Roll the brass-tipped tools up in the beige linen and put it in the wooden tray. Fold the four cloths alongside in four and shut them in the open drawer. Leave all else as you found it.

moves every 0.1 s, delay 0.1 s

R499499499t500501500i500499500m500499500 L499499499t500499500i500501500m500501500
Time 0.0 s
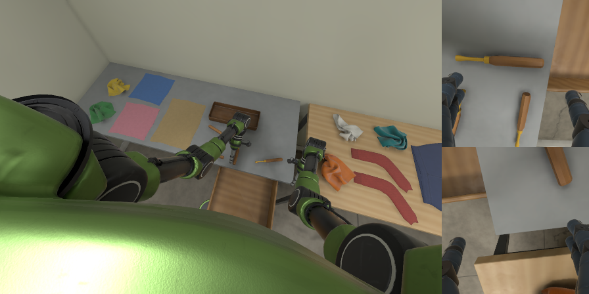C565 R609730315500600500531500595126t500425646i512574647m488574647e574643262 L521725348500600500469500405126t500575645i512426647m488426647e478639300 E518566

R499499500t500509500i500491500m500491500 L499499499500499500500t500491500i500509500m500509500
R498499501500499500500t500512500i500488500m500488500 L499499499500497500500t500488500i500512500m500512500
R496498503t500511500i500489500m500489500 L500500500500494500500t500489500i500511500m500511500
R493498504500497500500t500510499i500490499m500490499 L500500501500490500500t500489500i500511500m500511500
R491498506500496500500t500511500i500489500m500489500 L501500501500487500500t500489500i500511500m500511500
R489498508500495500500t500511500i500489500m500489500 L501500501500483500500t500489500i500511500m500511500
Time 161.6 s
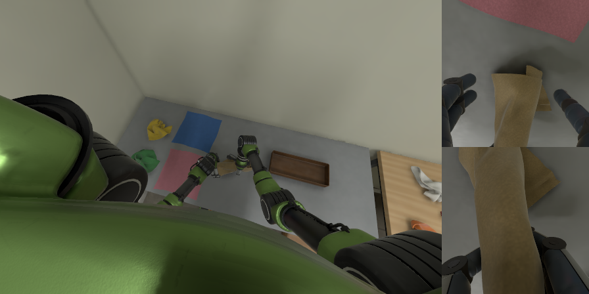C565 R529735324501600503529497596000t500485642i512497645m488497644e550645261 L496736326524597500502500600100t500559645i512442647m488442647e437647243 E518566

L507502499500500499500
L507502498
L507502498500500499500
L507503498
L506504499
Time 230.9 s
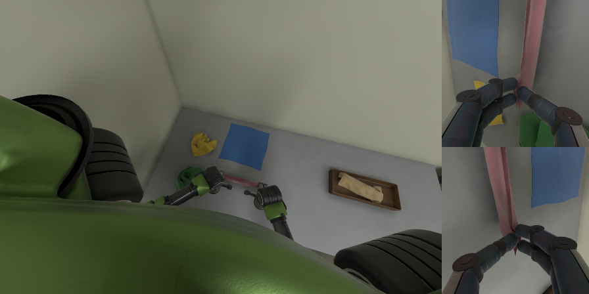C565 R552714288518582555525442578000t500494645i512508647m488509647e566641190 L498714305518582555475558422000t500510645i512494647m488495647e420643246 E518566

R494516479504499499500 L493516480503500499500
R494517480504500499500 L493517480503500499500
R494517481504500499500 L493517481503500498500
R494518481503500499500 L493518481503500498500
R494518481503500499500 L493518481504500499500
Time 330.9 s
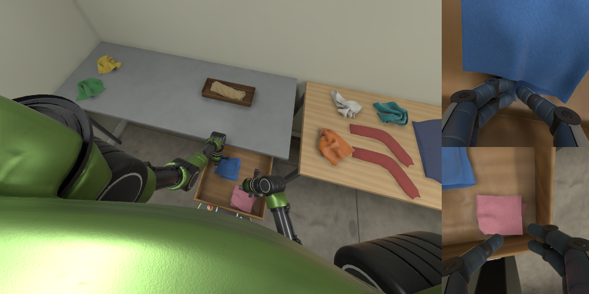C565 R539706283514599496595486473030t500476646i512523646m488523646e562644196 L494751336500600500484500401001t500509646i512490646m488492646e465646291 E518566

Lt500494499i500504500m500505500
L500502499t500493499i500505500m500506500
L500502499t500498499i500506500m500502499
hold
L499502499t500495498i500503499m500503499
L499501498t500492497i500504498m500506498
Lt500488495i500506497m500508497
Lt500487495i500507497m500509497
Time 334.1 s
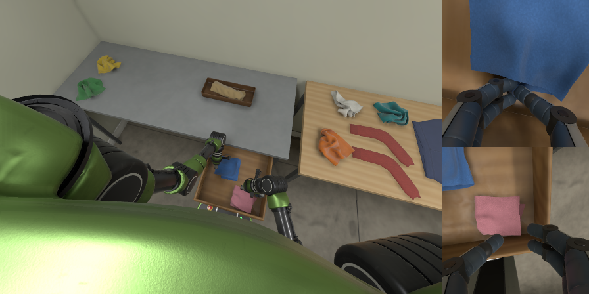C565 R541705283514599496595486473030t500476646i512523646m488523646e560644194 L494746335499600503491503400000t500507646i512494647m488495648e461648282 E518566

R518494500499500498500 L505464495506485499500
R519494501 L506464496505484499500
R520493501 L507464496503483498500
R521494501500501498500 L508464496502482498500
R521494501 L509464495501482497500
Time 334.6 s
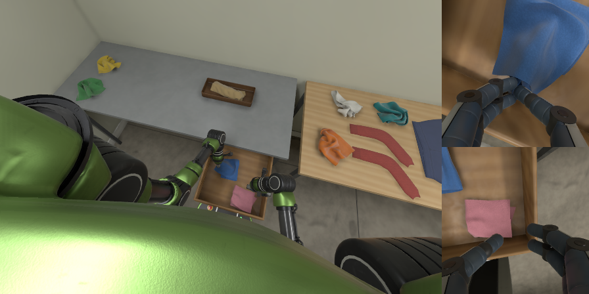C565 R549703284515599496595484474030t500476646i512523646m488523646e556644195 L497733334499599510511510401000t500507646i512494647m488495647e456650273 E518566

R521494501499500498500 L511464495501481497500
R521493501499500498500 L511464495501481497500
R521493501 L512465495501481497500
R521494502500500498500 L512465495501481497500
R520495502500500498500 L513466494501481498500
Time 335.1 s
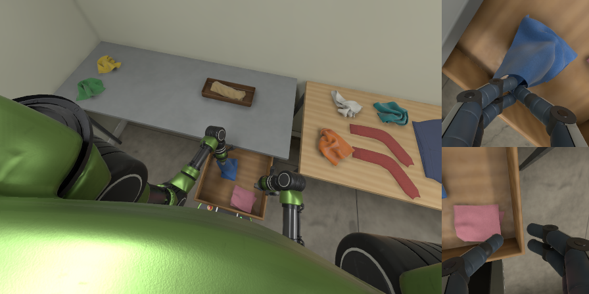C565 R558700284517598495595482473030t500476646i512523646m488523646e551645197 L501718333500599512537511408000t500506646i512494647m488495647e453651267 E518566

R519495502499500497500 L513465495501482498500
R518496502 L513465495501482497500
R516496502499500498500 L513465495501484496500
R516497502 L512465495502485496500
R515497503500500498500 L512465495502486496500
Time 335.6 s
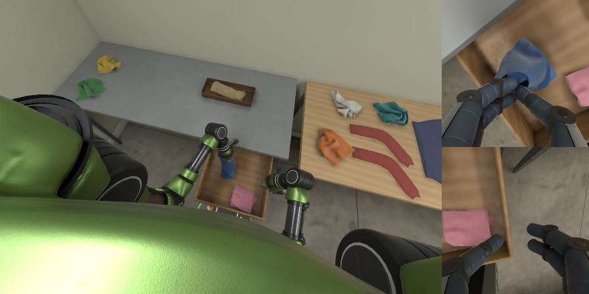C565 R566698286520598494594479473030t500476646i512523646m488523646e548646202 L507702331501599514562510422000t500506646i512494647m488495647e450651263 E518566

R515497503 L512465495502486496500
R514497503 L513465496502487495500
R514497503499500499500 L514466496502487495500
R513497503 L514466496502487496500
R513497503499500498500 L514466496502487496500
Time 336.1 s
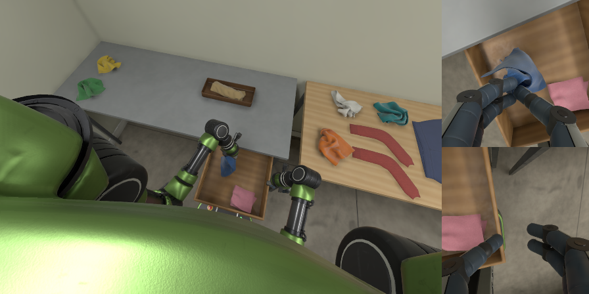C565 R573697287521597494594478474030t500476646i512523646m488523646e547647206 L513688329504598517577508436000t500506646i512494647m488495647e449651262 E518566

R513497503 L514465496502487496500
R512498503 L514465496502488495500
R511498503500500499500 L514465496502488496500
R511498503 L515466496502488496500
R511498503500500499500 L515466496502487496500
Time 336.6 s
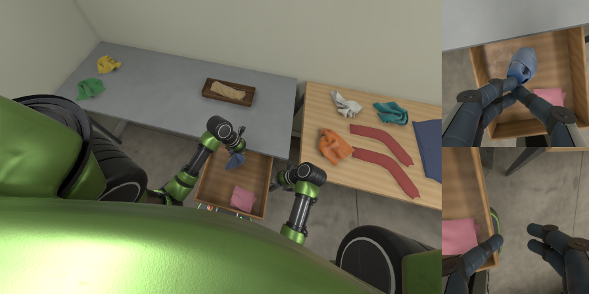C565 R577696289523597493593476474030t500476646i512523646m488523646e547648209 L518675328506598520587505450000t500506646i512494647m488495647e450651262 E518566

R510498503 L515467495501488496500
R509499503500500498500 L514469496501489496500
R508499503 L512472497501490496500
R506499502 L509478497501492497500
R503499501 L506485498501495498500
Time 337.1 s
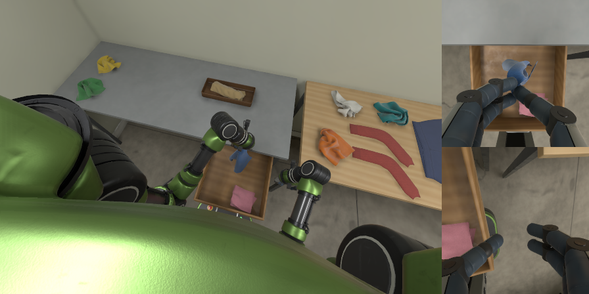C565 R582696290524597493593475474030t500476646i512523646m488523646e548648212 L524661327507597523594501466000t500506646i512494647m488495647e453651266 E518566

R501500500
R500500500 L501496499
hold
hold
hold
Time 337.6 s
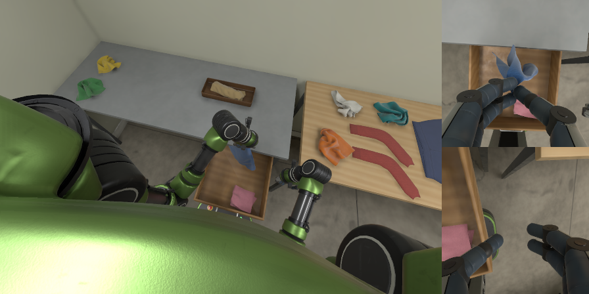C565 R583696291525597493593474474030t500476646i512523646m488523646e548649213 L526658326508597524595500470000t500506646i512494647m488495647e454651267 E518566

hold
R499498499 L499499498
R499493499e500494500 L499494498e499494499
R499486499e500486500 L499486499e499486499
R500477499e500478500 L499477499e500478500
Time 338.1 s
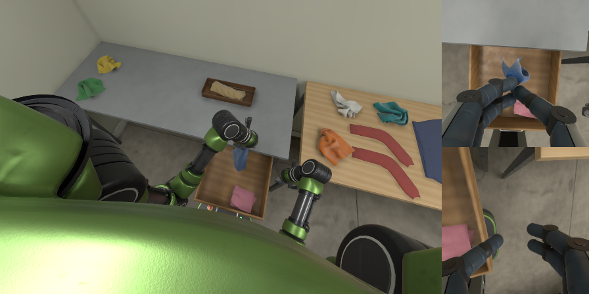C565 R583696291525597493593474474030t500476646i512523646m488523646e548648213 L526657326508597524595500470000t500506646i512494647m488495647e454650267 E518566

R500470499e500474501 L499470499e502474502
R500467499e501473501 L499467499e502473502
R499469499e500473501 L500468499e502473502
R499470499e500473500 L500470499e501473501
R499473499e500473500 L500472499e500473500
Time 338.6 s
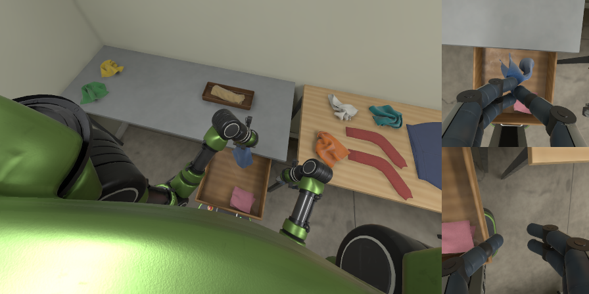C565 R583694291525597493593474474030t500476646i512523646m488523646e548649213 L526656326508597524595500470000t500506646i512494647m488495647e454651268 E518566

R499473499e500473500 L499473499e499473499
R500473499e500473500 L499473499e499473499
R500473499e500473500 L499473499e499473499
R500475499e500473500 L499475499e499473499
R499480499e500474499 L499480499e497475497
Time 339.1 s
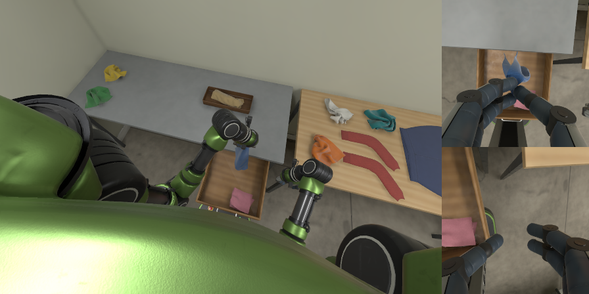C565 R583694291525597493593474474030t500476646i512523646m488523646e548648213 L526656326508597524595500470000t500506646i512494647m488495647e454649268 E518566

hold
hold
hold
hold
hold
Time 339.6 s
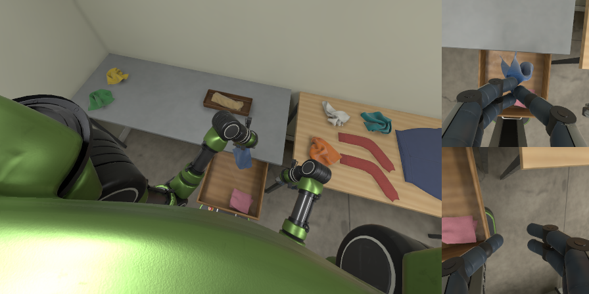C565 R583696291525597493593474474030t500476646i512523646m488523646e548649213 L526658326508597524595500470000t500506646i512494647m488495647e454651267 E518566

hold
hold
hold
hold
B500503500
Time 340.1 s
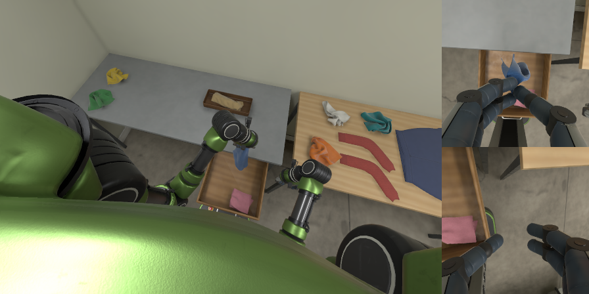C565 R583696291525597493593474474030t500476646i512523646m488523646e548649213 L526658326508597524595500470000t500506646i512494647m488495647e454651267 E518566

B501510500
B502520500
L496499500 B502529500
B502536500
B503543500
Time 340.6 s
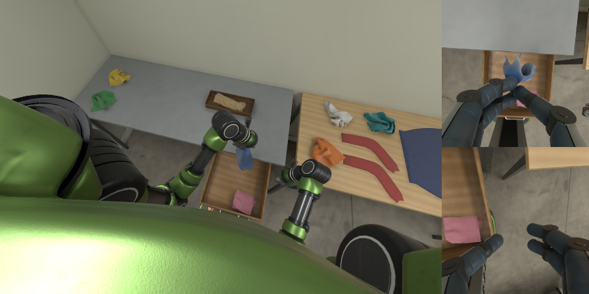C565 R581696291524597493593475474030t500476646i512523646m488523646e545649214 L525658327507597525595501470000t500506646i512494647m488495647e451651268 E518566

B504550500
B504556500
B504560500
B504563500
B504565500
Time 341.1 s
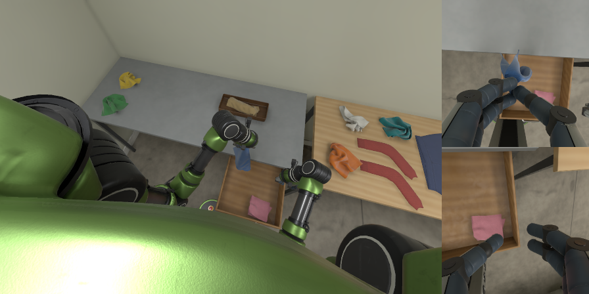C565 R582696291525597493593474474030t500476646i512523646m488523646e547649213 L526657326508597524595500470000t500506646i512494647m488495647e453651267 E518566

B504567500
B505567500
B505565500
B504563500
B504559500
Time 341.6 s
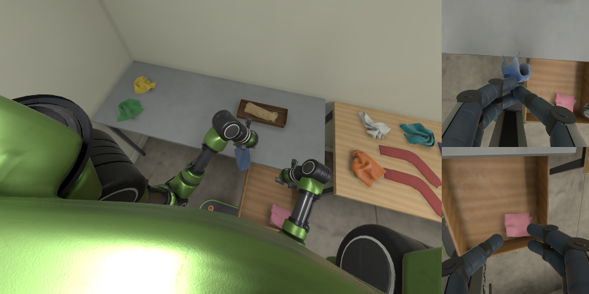C565 R583696291525597493593474474030t500476646i512523646m488523646e548649213 L526657326508597524595500470000t500506646i512494647m488495647e454651267 E518566

B504554500
B504548500
R502500498 B503542500
B502535500
B502527500
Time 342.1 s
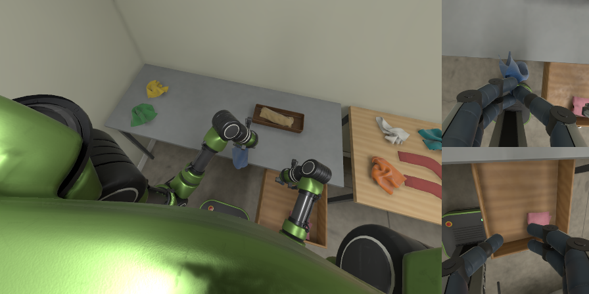C565 R583696290525597493593474474030t500476646i512523646m488523646e549649212 L526657326508597524595500470000t500506646i512494647m488495647e455651266 E518566

B501518500
B501509500
B503503500
B509503501
B518508501
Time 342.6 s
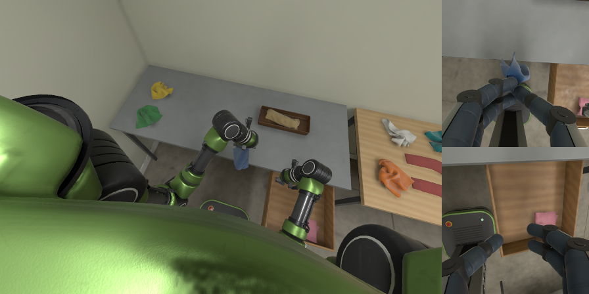C565 R584696291525597493593474474030t500476646i512523646m488523646e549649213 L527657326508597524595500470000t500506646i512494647m488495647e455651267 E518566

B527513501
B535517501
B543520501
B549523501
B553524501
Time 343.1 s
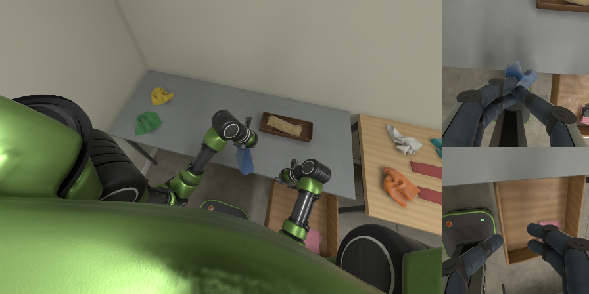C565 R583696291525597493593474474030t500476646i512523646m488523646e548649214 L526657327508597525595500470000t500506646i512494647m488495647e454651268 E518566

B556526502
B558527502
B559527501
B558526501
B556526502
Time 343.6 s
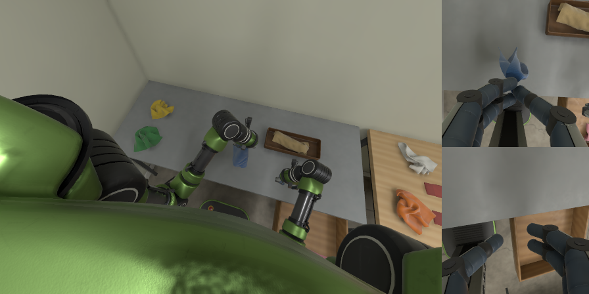C565 R583696291525597493593474474030t500476646i512523646m488523646e548649213 L526657326508597524595500470000t500506646i512494647m488495647e454651267 E518566

B552524502
B547521501
B540518501
B533515501
B524512501
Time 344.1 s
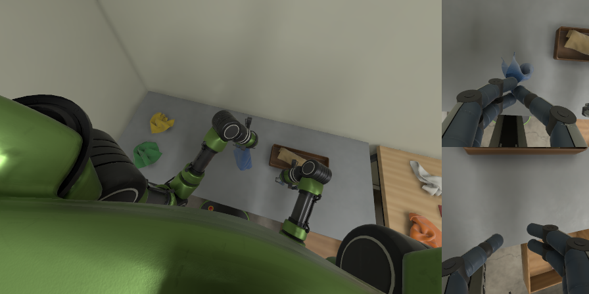C565 R583696290525597493593474474030t500476646i512523646m488523646e548648211 L526658325508597524595500470000t500506646i512494647m488495647e454651265 E518566

B516508501
L500499497
hold
hold
hold
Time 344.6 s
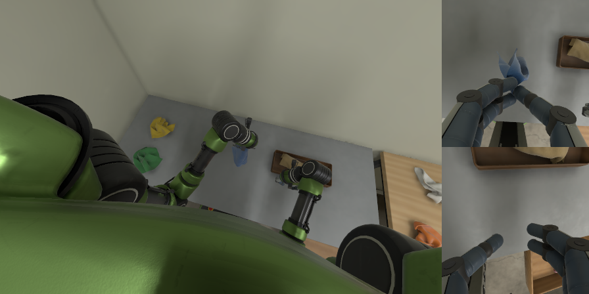C565 R583696290525597493593474474030t500476646i512523646m488523646e548648211 L526658325508597524595500470000t500506646i512494647m488495647e454651265 E518566

hold
hold
hold
hold
hold
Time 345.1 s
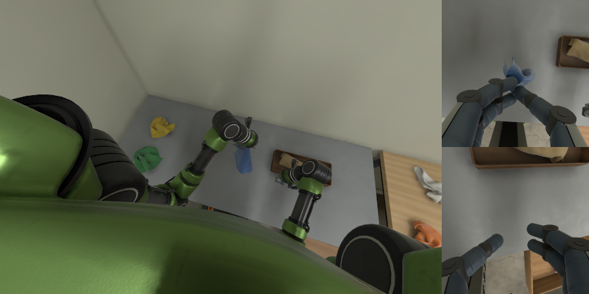C565 R583696290525597493593474474030t500476646i512523646m488523646e548649212 L526658326508597524595500470000t500506646i512494647m488495647e454651267 E518566

hold
hold
hold
hold
hold
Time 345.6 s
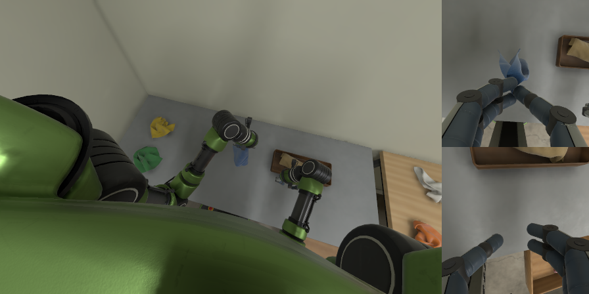C565 R583696291525597493593474474030t500476646i512523646m488523646e548649213 L526658326508597524595500470000t500506646i512494647m488495647e454651267 E518566

hold
hold
hold
hold
hold
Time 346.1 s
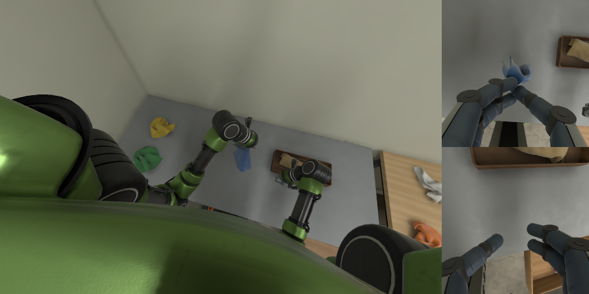C565 R583696291525597493593474474030t500476646i512523646m488523646e548649213 L526658326508597524595500470000t500506646i512494647m488495647e454651267 E518566

hold
hold
hold
hold
hold
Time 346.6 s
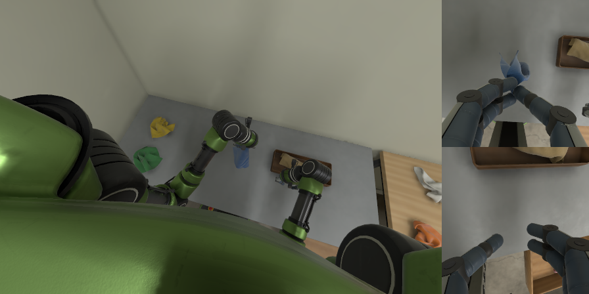C565 R583696291525597493593474474030t500476646i512523646m488523646e548649213 L526658326508597524595500470000t500506646i512494647m488495647e454651267 E518566

hold
hold
hold
hold
hold
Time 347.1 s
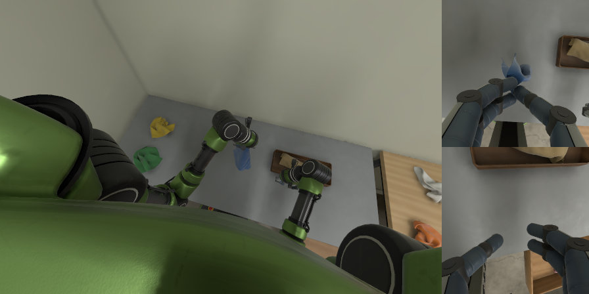C565 R583696291525597493593474474030t500476646i512523646m488523646e548649213 L526658326508597524595500470000t500506646i512494647m488495647e454651267 E518566

hold
hold
hold
hold
hold
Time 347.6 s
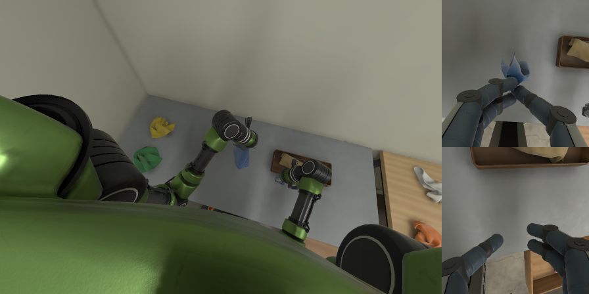C565 R583696291525597493593474474030t500476646i512523646m488523646e548649213 L526658326508597524595500470000t500506646i512494647m488495647e454651267 E518566

hold
hold
hold
hold
hold
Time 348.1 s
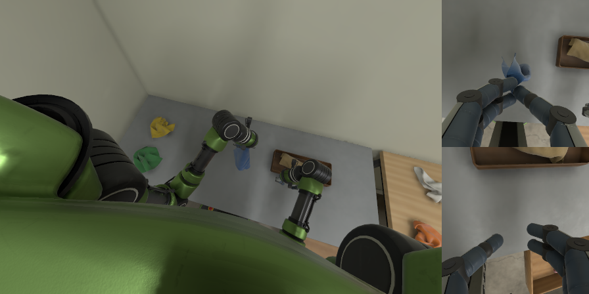C565 R583696291525597493593474474030t500476646i512523646m488523646e548649213 L526658326508597524595500470000t500506646i512494647m488495647e454651267 E518566

hold
hold
hold
hold
hold
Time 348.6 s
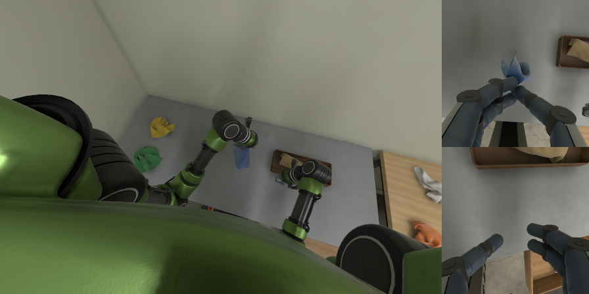C565 R583696291525597493593474474030t500476646i512523646m488523646e548649213 L526658326508597524595500470000t500506646i512494647m488495647e454651267 E518566

hold
hold
hold
hold
hold
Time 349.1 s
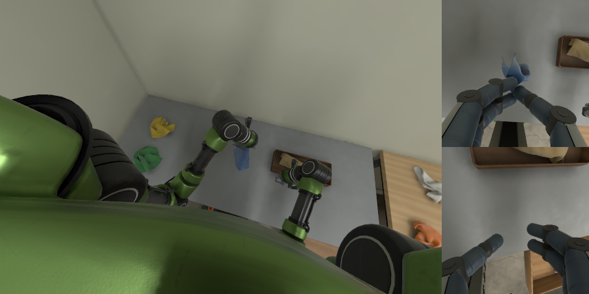C565 R583696291525597493593474474030t500476646i512523646m488523646e548649213 L526658326508597524595500470000t500506646i512494647m488495647e454651267 E518566

hold
hold
hold
hold
hold
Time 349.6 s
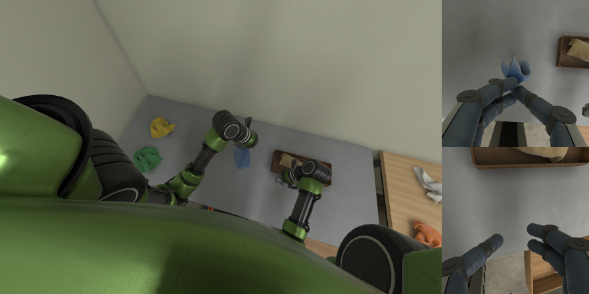C565 R583696291525597493593474474030t500476646i512523646m488523646e548649213 L526658326508597524595500470000t500506646i512494647m488495647e454651267 E518566

hold
hold
hold
hold
hold
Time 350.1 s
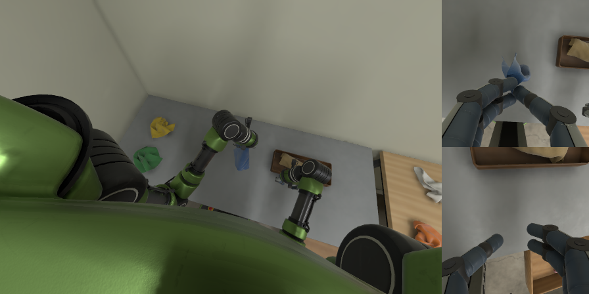C565 R583696291525597493593474474030t500476646i512523646m488523646e548649213 L526658326508597524595500470000t500506646i512494647m488495647e454651267 E518566

hold
hold
hold
hold
hold
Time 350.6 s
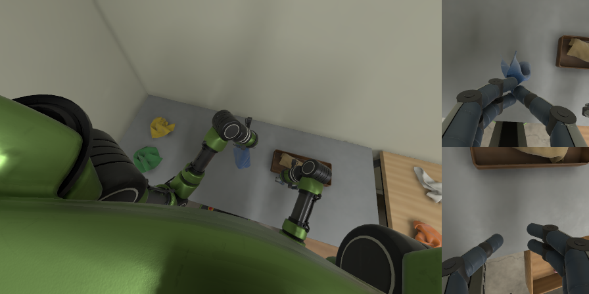C565 R583696291525597493593474474030t500476646i512523646m488523646e548649213 L526658326508597524595500470000t500506646i512494647m488495647e454651267 E518566

hold
hold
hold
hold
hold
